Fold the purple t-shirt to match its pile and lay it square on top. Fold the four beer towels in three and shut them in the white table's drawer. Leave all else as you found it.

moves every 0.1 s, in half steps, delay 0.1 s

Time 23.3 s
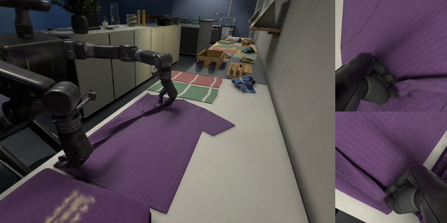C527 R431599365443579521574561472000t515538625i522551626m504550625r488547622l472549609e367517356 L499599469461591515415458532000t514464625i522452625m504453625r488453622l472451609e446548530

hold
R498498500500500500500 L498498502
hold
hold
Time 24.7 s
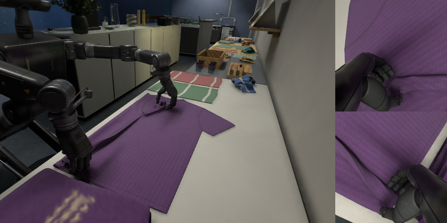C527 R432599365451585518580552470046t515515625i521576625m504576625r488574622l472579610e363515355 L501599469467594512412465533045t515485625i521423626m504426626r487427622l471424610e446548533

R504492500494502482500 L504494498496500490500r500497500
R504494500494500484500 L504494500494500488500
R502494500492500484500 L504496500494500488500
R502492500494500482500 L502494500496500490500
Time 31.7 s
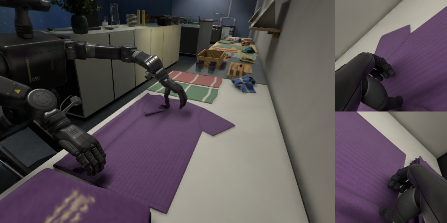C527 R449599358513599495593486466047t515516624i521578625m504578625r487578622l473580609e354515350 L514595461511599496407511535048t515485624i521422626m504422625r488422622l473420609e445551540

R512496496 L474472506502500504500
R512496496 L474474506502500506500
R512496496500502500500 L474476506502500506500
R510496496 L474476506502500504500
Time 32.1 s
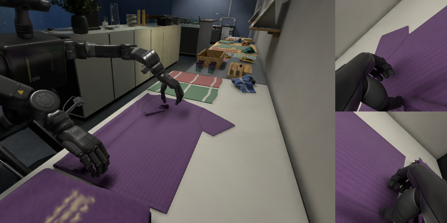C527 R452599357513599495593486465047t515516625i521578625m504578625r487578622l473580609e356515351 L509589462507600497407508535048t515485624i521422626m504422625r488422622l473420609e445548542

R510492496500500502500 L472476506502500504500
R508486496 L470478505502500506500
R508480498502500502500e508494506 L470478505e498484508
R508476498502500504500e506498504 L470480505502500504500e498484508
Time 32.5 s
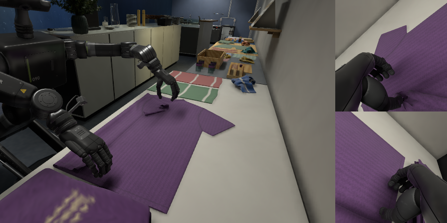C527 R454597356512599495593487465047t515516625i521578625m504578625r487578622l473580609e358514352 L503585463504600499406504535048t515485624i521422626m504422625r488422622l473420609e444546544

R508474498502500506500e506498504 L470480507502500506500e498488508
R506474498502500506500e504498502 L472484508e500492504
R504478500502500504500e500500500 L476486506500500504500
R502482500e500504498 L482490504
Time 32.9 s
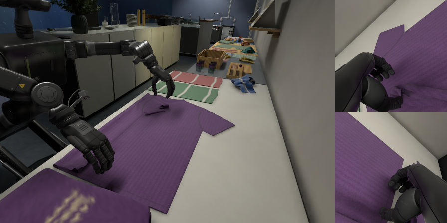C527 R456593356508600497593491465047t515516625i521578625m504578625r487578622l473580609e358513353 L498582464501600500406501535048t515485624i521422626m504422625r488422622l473420609e444543546

R500486500500500502500e500508496 L486492502
R500492500500500502500
hold
hold
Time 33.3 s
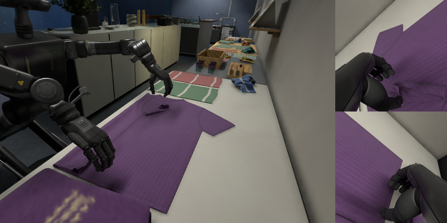C527 R456591355507600497593493465047t515516624i521578625m504578625r487578622l473580609e358514352 L495581464501600500406501535048t515485624i521422626m504422625r488422622l473420609e443543547

hold
R498496502 L496498502500506498500
L492498504500510496500
L490502504498516494500
L488506504496520494500
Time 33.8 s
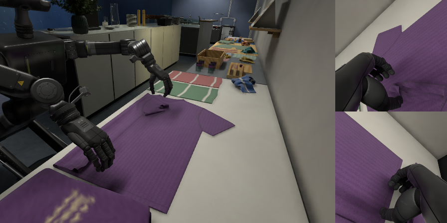C527 R456591356507600497593493465047t515516624i521578625m504578625r487578622l473580609e358514352 L495581465502600500408502538048t515485624i521422626m504422625r488422622l473420609e443543548

L486514504494526492500
L488520502494528492500
L488528500494528492500
L490534496494528494500
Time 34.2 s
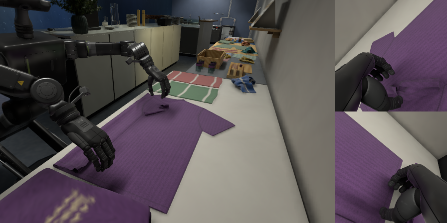C527 R456591356507600497593493465047t515516624i521578625m504578625r487578622l473580609e358514352 L493584465507600496416508553048t515485624i521422626m504422625r488422622l473420609e441546554

L492540496496526496500
L494542494496524496500
L496538494498520498500
L498534494498516500500
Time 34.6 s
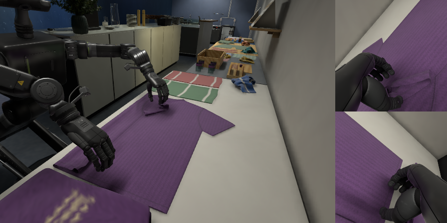C527 R456591356507600497593493465047t515516625i521578625m504578625r487578622l473580609e358514352 L491592463509599491428513568048t515485624i521422626m504422625r488422622l473420609e440552557

L500528494500512500500e502508494
L500524494e502504494
L504510494
L504502492498502500500
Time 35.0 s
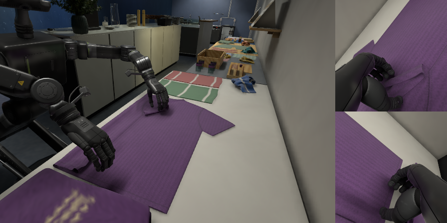C527 R456591356507600497593493465047t515516624i521578625m504578625r487578622l473580609e358514352 L492599462509599490434513574048t515485624i521422626m504422625r488422622l473420609e440554557

L506498490
L508498488
L512498484
L514498480
